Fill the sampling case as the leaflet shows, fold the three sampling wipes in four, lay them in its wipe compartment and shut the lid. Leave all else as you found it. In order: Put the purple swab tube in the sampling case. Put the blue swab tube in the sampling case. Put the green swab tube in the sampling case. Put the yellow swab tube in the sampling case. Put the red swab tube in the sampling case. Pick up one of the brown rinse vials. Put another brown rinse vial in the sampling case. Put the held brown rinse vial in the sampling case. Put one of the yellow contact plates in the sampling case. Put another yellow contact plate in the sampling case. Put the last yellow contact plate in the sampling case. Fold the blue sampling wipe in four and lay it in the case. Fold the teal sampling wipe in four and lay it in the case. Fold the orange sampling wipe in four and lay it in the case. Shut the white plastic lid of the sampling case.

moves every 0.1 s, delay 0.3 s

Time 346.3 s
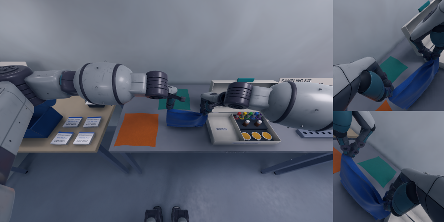C550 R554626352500600501479499598000t521546653i531561654m506560654e660553269 L505617354500600500469501405000t520448653i530438655m505440654e380557320 E500550

R500511487 L500510488e501504500
R500512487e502500495 L500511488e501503500
R500512488 L500511489
R500511488 L500511490
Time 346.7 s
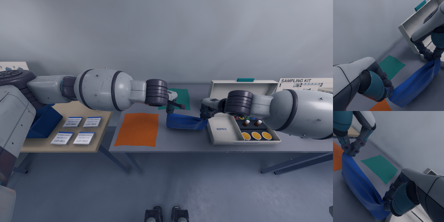C550 R554630346500600501479499598000t521546653i531561654m506560654e661555266 L505621348500600501469501405000t520448653i530438655m505440654e379559320 E500550

R500512487 L500512489
R500512488 L500511489
R500512488 L500511489
R500512488 L500512489
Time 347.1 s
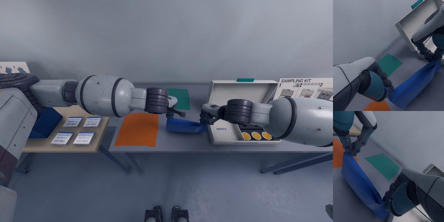C550 R554635340500600501479499598000t521546653i531561654m506560654e662556264 L504626343500600501469501405000t520448653i530438655m505440654e380563319 E500550

R500512488 L500512489
R500512488 L500510490
R500512488 L500510490
R500510489 L500509491e502504500
